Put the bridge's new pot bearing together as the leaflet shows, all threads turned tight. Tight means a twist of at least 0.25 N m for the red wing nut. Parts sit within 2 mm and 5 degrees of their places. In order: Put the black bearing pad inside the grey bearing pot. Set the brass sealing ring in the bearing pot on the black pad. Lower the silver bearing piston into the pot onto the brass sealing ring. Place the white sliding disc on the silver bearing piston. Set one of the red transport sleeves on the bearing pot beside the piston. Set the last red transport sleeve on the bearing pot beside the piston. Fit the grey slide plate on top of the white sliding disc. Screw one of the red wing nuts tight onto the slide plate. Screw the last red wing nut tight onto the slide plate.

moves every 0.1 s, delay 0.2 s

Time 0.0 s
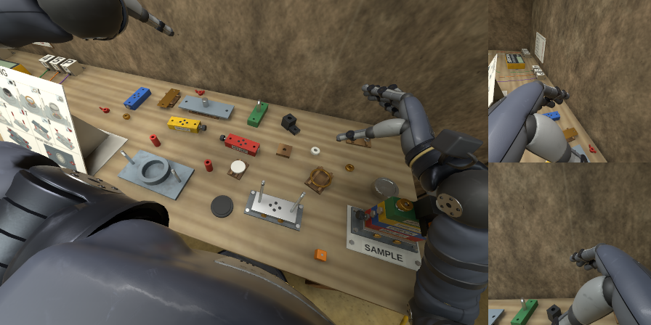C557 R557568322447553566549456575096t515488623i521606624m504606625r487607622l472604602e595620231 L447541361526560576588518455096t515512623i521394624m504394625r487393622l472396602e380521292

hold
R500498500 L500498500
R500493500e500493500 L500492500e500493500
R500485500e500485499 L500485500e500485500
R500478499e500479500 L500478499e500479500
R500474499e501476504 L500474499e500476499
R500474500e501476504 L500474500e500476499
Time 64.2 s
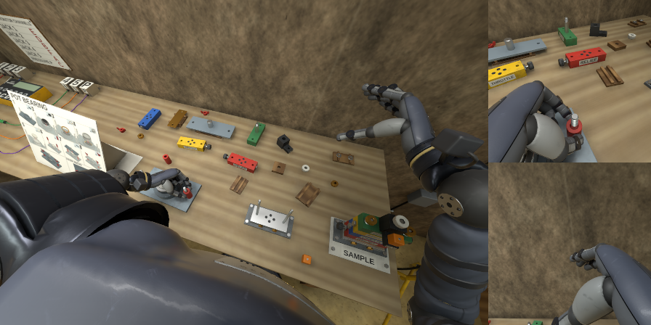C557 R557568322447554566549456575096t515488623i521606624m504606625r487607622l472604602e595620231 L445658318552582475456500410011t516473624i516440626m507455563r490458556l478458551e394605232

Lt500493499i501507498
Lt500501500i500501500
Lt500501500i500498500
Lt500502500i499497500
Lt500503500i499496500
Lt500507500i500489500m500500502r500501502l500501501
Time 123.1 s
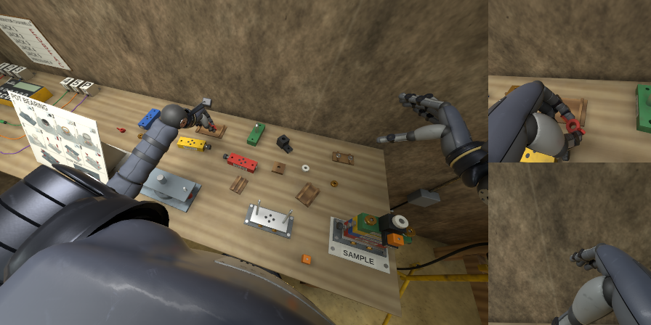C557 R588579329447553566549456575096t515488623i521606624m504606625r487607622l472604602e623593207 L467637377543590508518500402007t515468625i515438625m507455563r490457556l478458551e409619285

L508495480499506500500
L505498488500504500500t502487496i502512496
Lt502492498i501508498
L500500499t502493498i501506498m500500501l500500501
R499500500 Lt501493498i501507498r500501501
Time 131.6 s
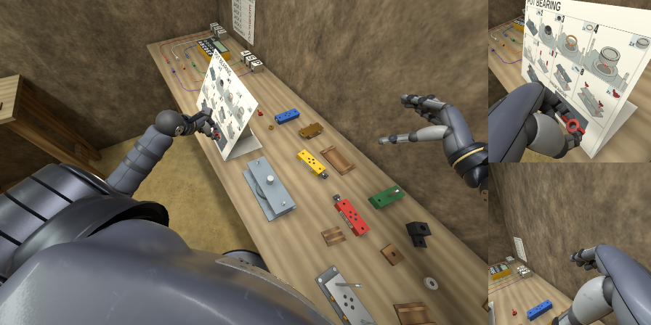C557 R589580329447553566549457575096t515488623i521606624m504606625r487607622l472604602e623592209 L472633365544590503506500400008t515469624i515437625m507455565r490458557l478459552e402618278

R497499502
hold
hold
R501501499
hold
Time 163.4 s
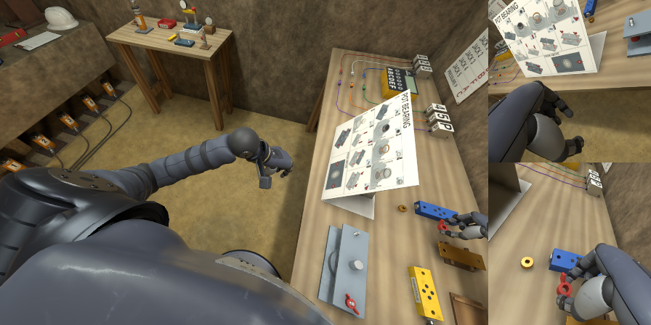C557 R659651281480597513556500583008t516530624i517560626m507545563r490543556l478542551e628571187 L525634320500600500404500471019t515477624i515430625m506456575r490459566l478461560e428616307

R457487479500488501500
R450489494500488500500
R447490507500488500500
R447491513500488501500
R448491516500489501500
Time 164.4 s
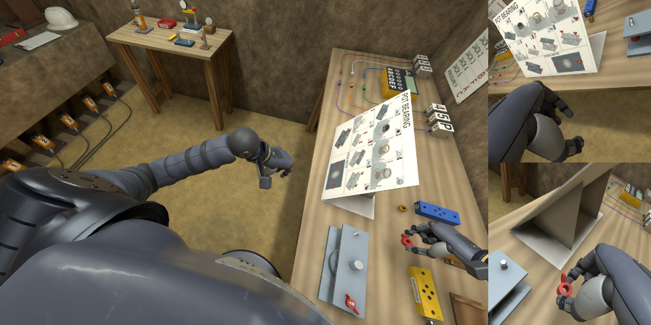C557 R613640273476597504516500599008t516530624i516560626m507545562r490543556l478542551e628552179 L525634320500600500404500471019t515477624i515430625m506456575r490459566l478461560e428616307

R458501513500490501500i501492498m500500502r500499501l500500501
R470509509500491500500
R485514505500494500500
R495515501
R499510500
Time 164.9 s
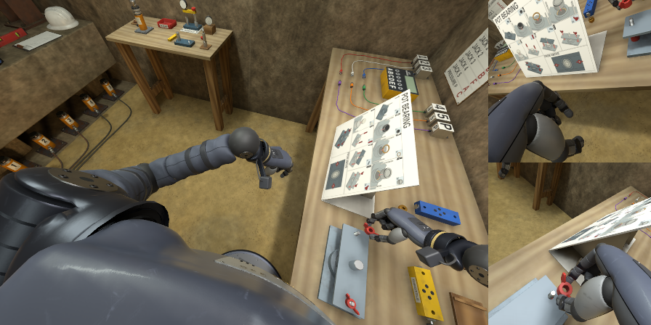C557 R590639279476597499496500600009t516529624i515561626m507545564r490542557l478542552e627571182 L525634320500600500404500471019t515477624i515430625m506456575r490459566l478461560e428616307

hold
hold
hold
R501502499
R501505498501500500500
R501507499
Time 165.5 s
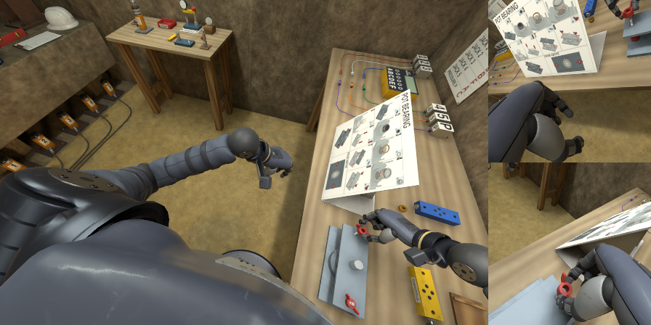C557 R588643280476597499494500600009t516529624i515561626m507545564r490542557l478542552e626575183 L525634320500600500404500471019t515477624i515430625m506456575r490459566l478461560e428616307

R500508500
R499509500
R500509500
R500508500
R500506500
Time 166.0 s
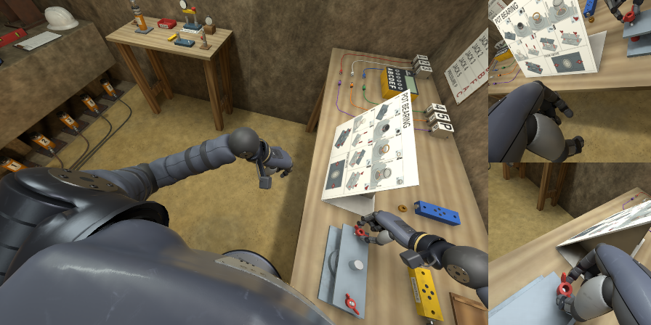C557 R588647280475597499494499600009t516529624i515561626m507545564r490542557l478542552e625576183 L525634320500600500404500471019t515477624i515430625m506456575r490459566l478461560e428616307

R500504500
R500503500
Rt499509498i502490497m500499501r500500501
Rt499510498i502489497
Rt499512497i502487496m500500499r500501499
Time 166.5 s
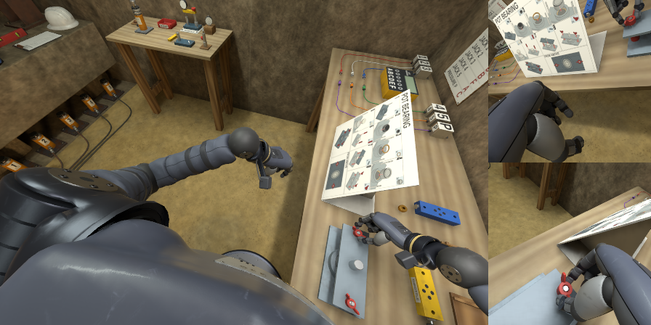C557 R588650280476597500494499600008t516529624i515561626m507545564r490542557l478542552e625578183 L525634320500600500404500471019t515477624i515430625m506456575r490459566l478461560e428616307

Rt499513496i502486495l500500499
R500500500t499515496i502485495
Rt500515496
hold
Rm500500499
R500500500
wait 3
Rt500514496i502486495
Rt500507498i501493498
Rt500499500i500501500
Rt500498500i500502500
Rt500497500i500503500
Rt500497500i500503500
Rt500493500i500510500m500499503r500499502l501499502
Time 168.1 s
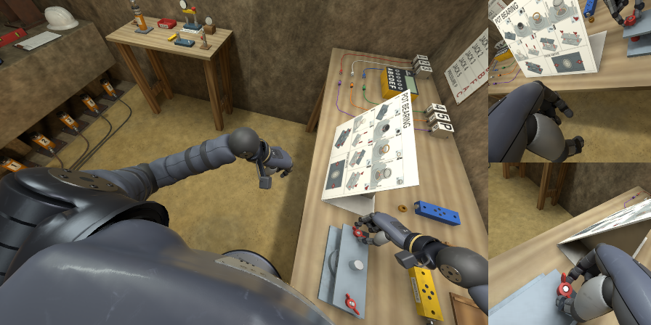C557 R588650280476597499494499600011t516527625i515562626m507545563r490543556l478541551e625578183 L525634320500600500404500471019t515477624i515430625m506456575r490459566l478461560e428616307

Rt500489500i500514500m500499504r500497504l501498503
Rt500493500i500511500m500498507r500498506l501498505
Rm500499507r500500504l500499504
Rm500500506r500500503l500500504
Rm499501504r500500502
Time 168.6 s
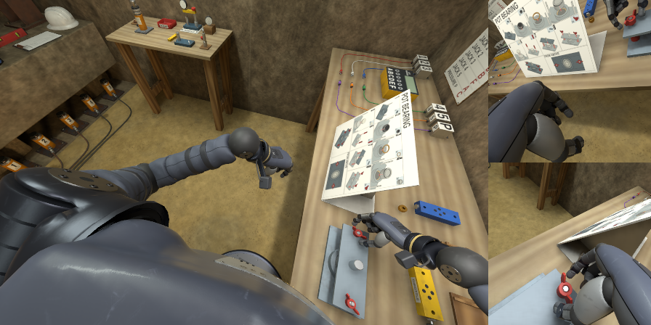C557 R588650280476597499494499600027t515517625i515575626m507543567r490540560l478540554e625578183 L525634320500600500404500471019t515477624i515430625m506456575r490459566l478461560e428616307

Ri500500499r500500502
Rr500500502l501500501
Rm500500501r500500502
R499493500500500496500l500500501
R498482499500500490500l500500501
R493480494500500486500
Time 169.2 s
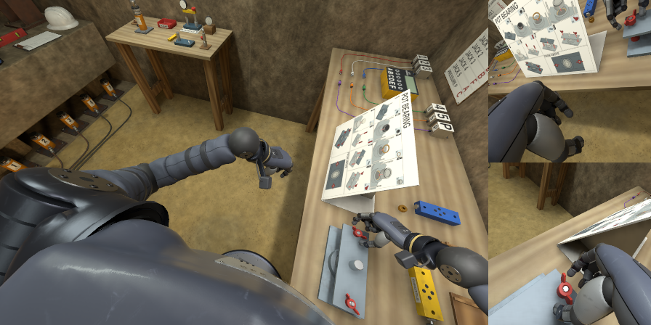C557 R588650280476597499494499600028t515517625i515577625m506543574r490541565l479539559e625578183 L525634320500600500404500471019t515477624i515430625m506456575r490459566l478461560e428616307

R485486487500500485500
R484494481500500488500
R489501479500500493500
R495508484500500497500
R498515493
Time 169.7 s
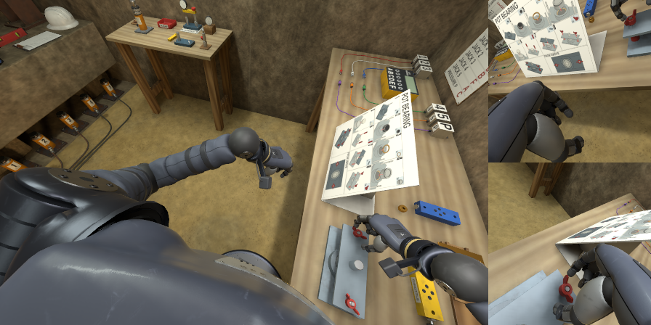C557 R584643275497600500494500600028t515517625i515577625m506543574r490541566l479539560e624577181 L525634320500600500404500471019t515477624i515430625m506456575r490459566l478461560e428616307

R501514505500499500500
R502507515500498500500
R507502518500497500500
R514500515500497500500
R521500508500497499500
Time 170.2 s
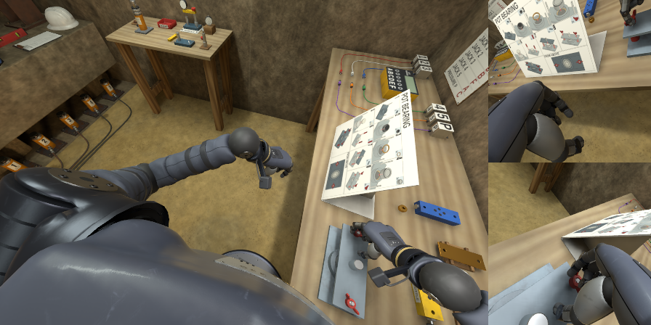C557 R583648274500600500493500600028t515517625i515577625m506543574r490541566l479539560e623580181 L525634320500600500404500471019t515477624i515430625m506456575r490459566l478461560e428616307

R523500500501497499500i499502501
R521500492501497500500
R516500485500497500500i498500500
R509501480499497500500
R500501478500497500500
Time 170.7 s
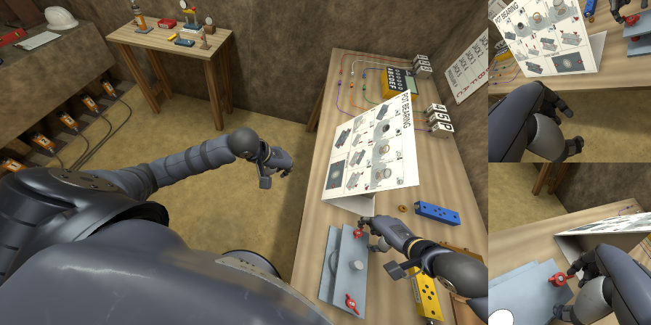C557 R592648276500600501487499599029t515517625i516578626m506543574r490541566l479539560e625575181 L525634319500600500404500471019t515477624i515430625m506456575r490459566l478461560e428616307

R492500481500497500500i500496500
R485500486500497500500i501495500
R481500494500497500500i501494500
R478500502500497500500i502493500
R481500510499497500500
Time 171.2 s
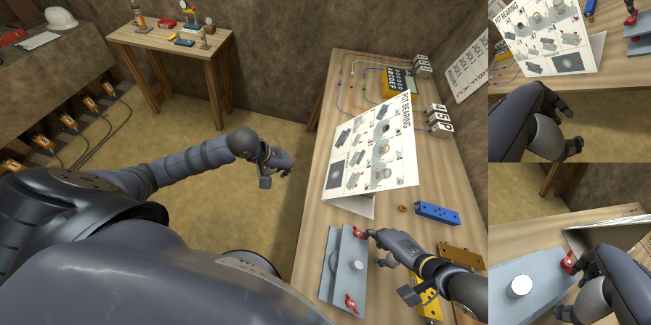C557 R592648267500600500481500598030t515517625i513580626m506543574r490541566l479539560e626563179 L525634320500600500404500471019t515477624i515430625m506456575r490459566l478461560e428616307

R486500516499496501500
R493500520500496501500i502499500
R501501522500496500500i501502500
R512501519500496500500i500504500
R519500513500497500500i499506500
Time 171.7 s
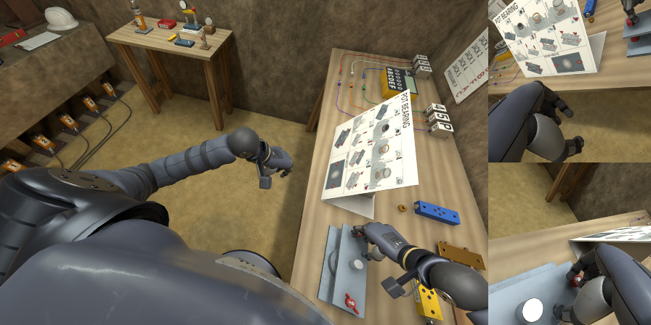C557 R584648272500600500476500597025t515517625i516570625m506543574r490541566l479539560e625575181 L525634320500600500404500471019t515477624i515430625m506456575r490459566l478461560e428616308

R522500504500497500500i499506500
R523500496500497500500i499506500
R519500488500497499500i499503500
R513500483500497499500i499500500
R504500480500497500500i499498500
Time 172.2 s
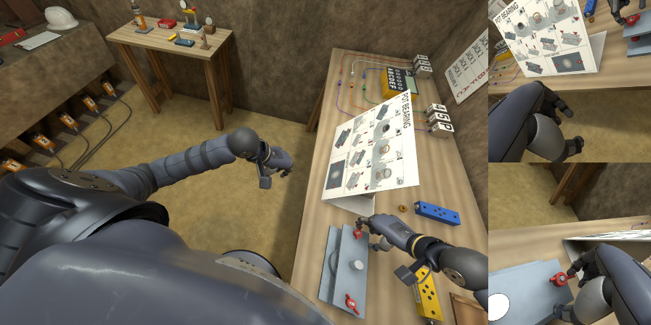C557 R594649276500600500469500595029t515517625i516579625m506543574r490541566l479539560e627571183 L525634320500600500404500471019t515477624i515430625m506456575r490459566l478461560e428616307

R495500479500497500500i499496500
R487501484500497500500i500494500
R482500490500497500500i501493500
R479500499500497501500i501493500
R479500507500497501500i502494500
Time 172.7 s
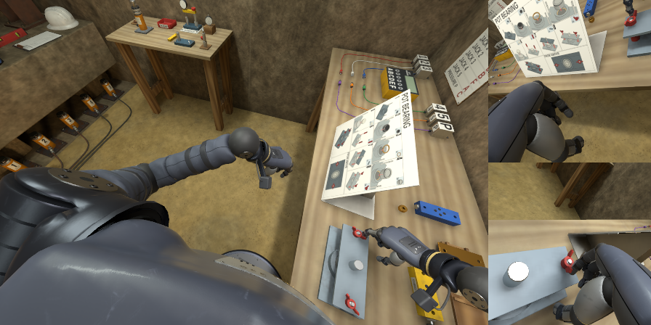C557 R593649268500600500465500594030t515517625i513580625m506543574r490541566l479539560e627563180 L525634320500600500404500471019t515477624i515430625m506456575r490459566l478461560e428616307

R484500514500497500500
R490500519499496500500i502499500
R498501521499496500500i501502500
R508501521500496500500i500505500
R516500516500497500500i499506500
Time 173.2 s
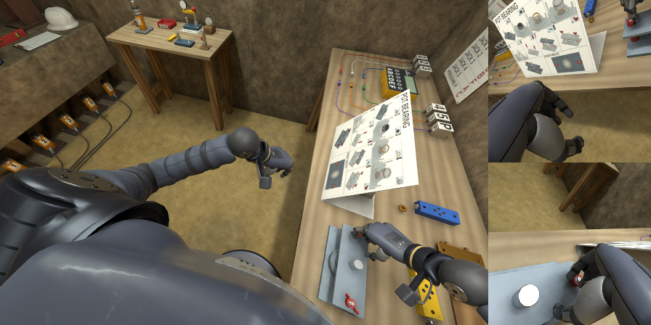C557 R586649273500600500459500591025t515517625i516570625m506543574r490541566l479539560e626574184 L525634320500600500404500471019t515477624i515430625m506456575r490459566l478461560e428616308

R521500509501497500500i499506501
R523500500501497500500i499506501
R521500491500497500500i499503500
R515500485
R507500481500498499500i499497500
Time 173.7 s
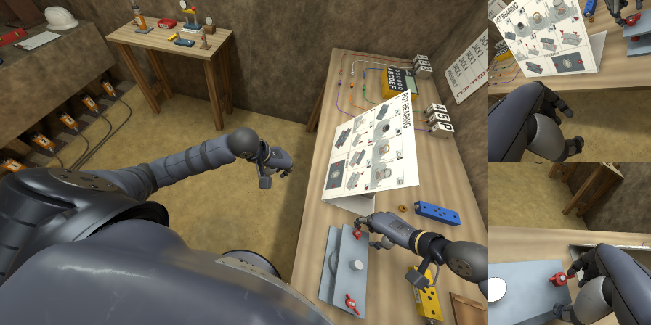C557 R593649277500600500454500589029t515517625i516578626m506543574r490541566l479539560e627574185 L525634320500600500404500471019t515477624i515430625m506456575r490459566l478461560e428616307

R498500480500497500500i499495500
R490500482500496500500i500493500
R484501487500496500500i501492499
R479500494499497500500i502492499
R479500503499497500500
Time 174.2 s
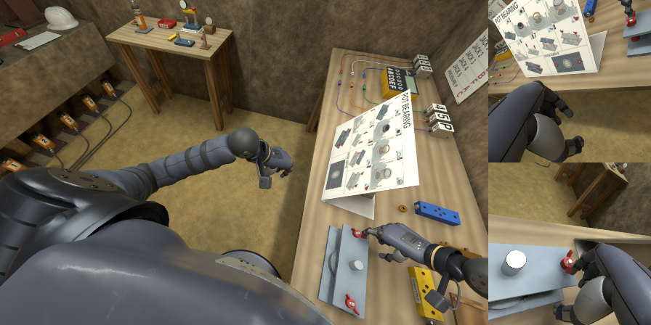C557 R595649269500600500449500586030t515517625i513581626m506543574r490541566l479539560e627564181 L525634319500600500404500471019t515477624i515430625m506456575r490459566l478461560e428616307

R481500511500496501500
R487501517500496501500
R495501522500497500500i501502501
R505500522500497500500i500504501
R513500519500497500500i500506501
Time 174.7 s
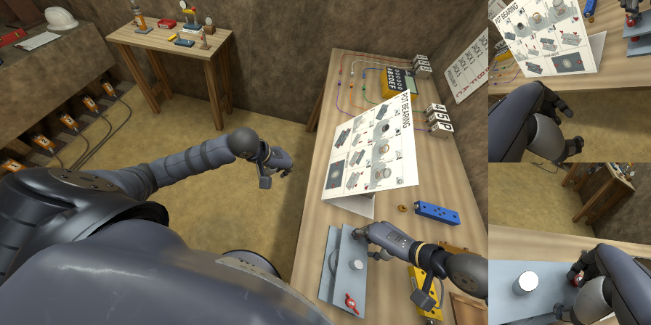C557 R587649272500600500444500583025t515517625i516570624m506543574r490541566l479539560e627571184 L525634320500600500404500471019t515477624i515430625m506456575r490459566l478461560e428616307

R519500512500497500500i499506501
R522500504500497500500i498506501
R522500495500497499500
R518500487500497499500
R510500482500497500500i499497500
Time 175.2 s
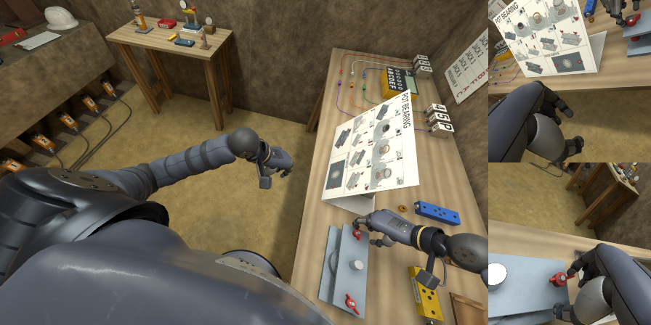C557 R593649278499600500440500580029t515517625i516578626m506543574r490541566l479539560e627577188 L525634320500600500404500471019t515477624i515430625m506456575r490459566l478461560e428616307

R502500479500497500500i500495499
R493500481500497500500i500494499
R486501485500497500500i501493499
R480501492500497500500i501494500
R478500499499497500500i502495500
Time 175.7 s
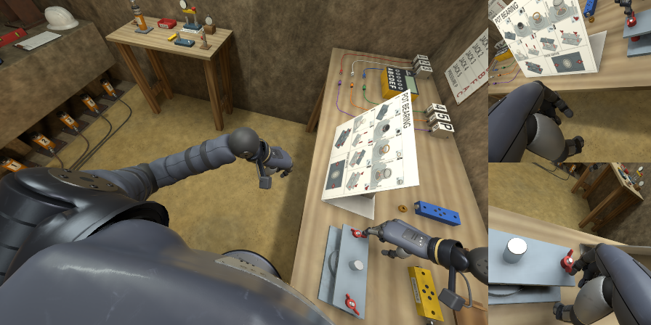C557 R596649270500600500435500576029t515517625i513579625m506543574r490541566l479539560e627568182 L525634319500600500404500471019t515477624i515430625m506456575r490459566l478461560e428616307

R479500507499496501500i502496500
R483501515500496501500
R492501520500496500500i501502500
R502500521500497500500i500504501
R506500517500498500500i500505501
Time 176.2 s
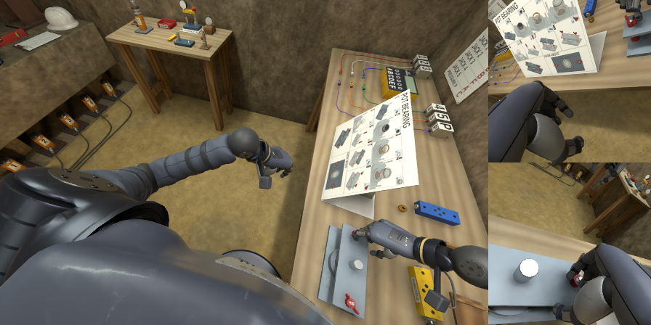C557 R588650272500600500431500573025t515517625i516570625m506543574r490541566l479539560e627573185 L525634320500600500404500471019t515477624i515430625m506456575r490459566l478461560e428616307

Ri499506501
Ri499505500
Ri498504500
Rt499502500i498501500
R500500502500497500500t500506500i499490500
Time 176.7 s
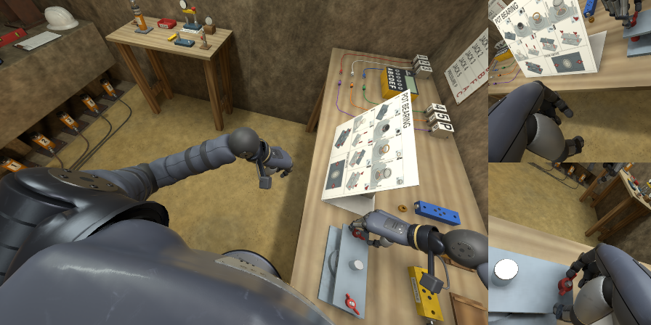C557 R589650277500600500429500570027t515517625i516575626m506543574r490541566l479539560e626579189 L525634320500600500404500471019t515477624i515430625m506456575r490459566l478461560e428616307

R499500503500492500500i500489500
R498501503500488500500t500506500i500493500
R498502502500487500500t500505500i500494499
R498501501500487500500t500505500
R498501501500488500500t500502499i500495499
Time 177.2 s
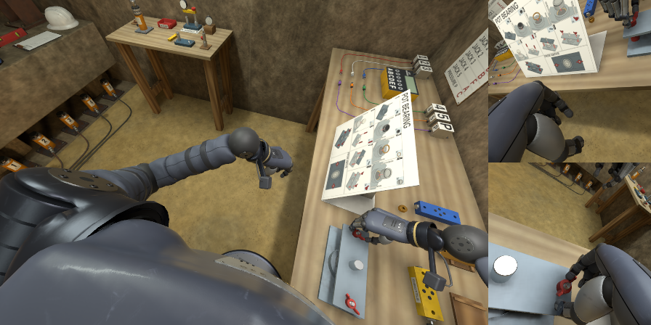C557 R589650278500600500422500562018t515523625i515569626m506543574r490541566l479539560e626582191 L525634320500600500404500471019t515477624i515430625m506456575r490459566l478461560e428616307

R498501501500491500500t500506498i501491498m500500498r500500498l500500498
Rt501511497i502486497m500500497r500500497
R500500500500506500500t501511497i502486496m500500497l501500497
R500500499500519500500t500507498i501490497m500500497r500500497
R500500499500527500500t500506499i501492498m500500497r500500497l501501497
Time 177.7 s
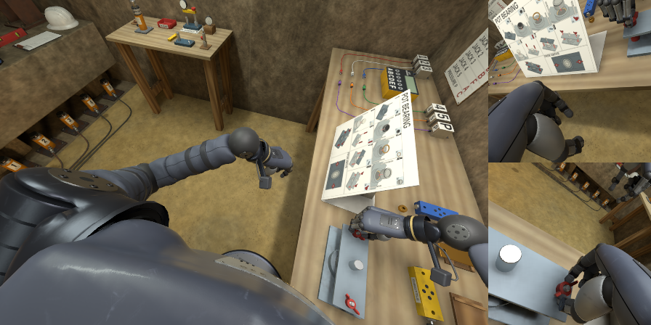C557 R588650279500600500412500548008t516530623i516562625m506543572r490541564l478539558e625585195 L525634319500600500404500471019t515477624i515430625m506456575r490459566l478461560e428616307

R501500499500530500500t501503500i500495499m500500497
R501500500500531500500t503501500i500497499m500500497r500500497l500500498
R501500500500531500500t503500500i500497499r499501498l500501498
R501500500500530500500t503499500i500498499m500501500r499501500l500500499
R500500499500530500500i500499500m500500502r500500502l500500501
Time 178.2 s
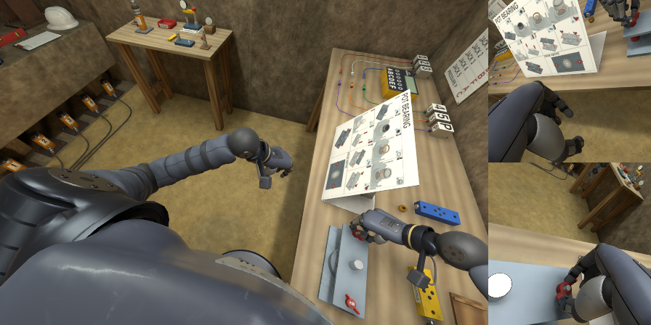C557 R588650279500600500442500581008t514530624i516562625m506543568r490541560l479540555e626580188 L525634320500600500404500471019t515477624i515430625m506456575r490459566l478461560e428616307

R500500499500530500500t501499500m500500503r500500503l500499502
R500500499500530500500t501498501i499499500m500500503l500499503
R500501500500531500500r500500502
R501501500500531499500t503499501m500500502r500499502l501500502
R501501500500530499500i499501500
